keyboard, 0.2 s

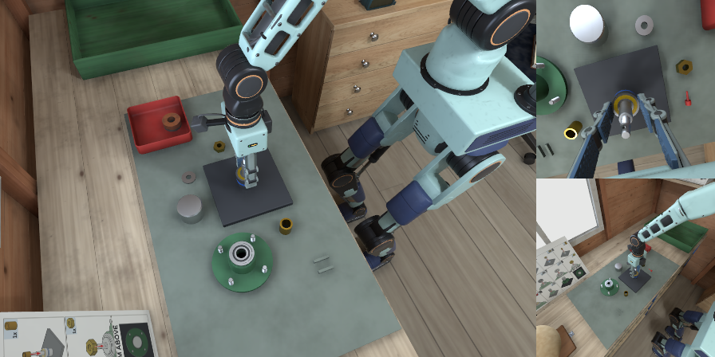R -31 665 430, 0 100 0, -36 0 93, 46. Base. Camera 748, 2 85 52, 100 -3 0

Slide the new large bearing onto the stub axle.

> z16
